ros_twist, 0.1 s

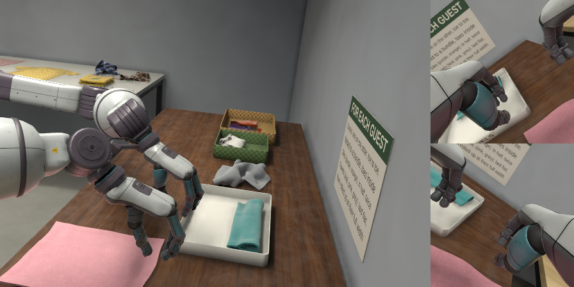R 934 -249 903, 13 0 -99, 99 5 13, 20, tips 21 38 154, 30 78 155, 6 78 155. L 938 -70 904, 14 -2 -99, -99 9 -14, 19, tips 21 -38 153, 30 -78 154, 6 -78 155. Base. Camera 1109 -961 1402, -10 94 -33, 99 13 9

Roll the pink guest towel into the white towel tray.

right_twist: {linear: {x: 0.000, y: 0.000, z: 0.000}, angular: {x: 0.00, y: 0.00, z: 0.00}}
right_gripper: {position: 0.020}
right_thumb: {thumb_x: 0.000, thumb_y: 0.000, thumb_z: 0.000}
right_index: {index_x: 0.000, index_y: 0.000, index_z: 0.000}
right_middle: {middle_x: 0.000, middle_y: 0.000, middle_z: 0.000}
left_twist: {linear: {x: 0.000, y: 0.000, z: 0.000}, angular: {x: 0.00, y: 0.00, z: 0.00}}
left_gripper: {position: 0.020}
left_thumb: {thumb_x: 0.000, thumb_y: 0.000, thumb_z: 0.000}
left_index: {index_x: 0.000, index_y: 0.000, index_z: 0.000}
left_middle: {middle_x: 0.000, middle_y: 0.000, middle_z: 0.000}
cmd_vel: {linear: {x: -0.243, y: -0.081}, angular: {z: 0.00}}
